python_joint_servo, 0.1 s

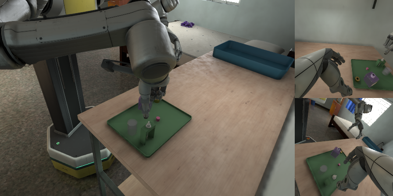R joints 51 72 -38 96 118 -83 -61, 596 -354 163, 0 1 -100, -7 100 1, 41, tips 12 11 134, 16 90 136, 7 47 80, -11 43 72. L joints 79 54 -73 118 -127 51 -77, 548 -19 177, -6 -58 -81, -100 7 2, 85, tips 10 -1 134, 25 -101 135, 6 -102 135, -11 -102 131. Torso joints 682. Camera 702 -731 478, -23 77 -59, 94 34 8
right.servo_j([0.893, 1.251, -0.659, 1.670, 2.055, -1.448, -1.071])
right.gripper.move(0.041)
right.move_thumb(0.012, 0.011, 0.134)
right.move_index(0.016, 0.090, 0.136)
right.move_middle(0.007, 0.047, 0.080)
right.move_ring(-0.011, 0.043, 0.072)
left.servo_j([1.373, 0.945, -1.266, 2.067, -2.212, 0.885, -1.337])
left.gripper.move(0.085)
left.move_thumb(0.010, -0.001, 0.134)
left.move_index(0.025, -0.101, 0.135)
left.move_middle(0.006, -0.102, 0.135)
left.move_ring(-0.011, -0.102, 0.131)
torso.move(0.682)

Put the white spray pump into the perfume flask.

right.servo_j([0.909, 1.188, -0.679, 1.607, 2.043, -1.536, -1.208])
right.gripper.move(0.028)
right.move_thumb(0.014, 0.021, 0.134)
right.move_index(0.016, 0.080, 0.136)
right.move_ring(-0.011, 0.043, 0.071)
left.servo_j([1.110, 0.993, -1.206, 2.022, -2.366, 0.513, -1.288])
left.gripper.move(0.082)
left.move_thumb(0.010, -0.002, 0.134)
left.move_middle(0.006, -0.101, 0.135)
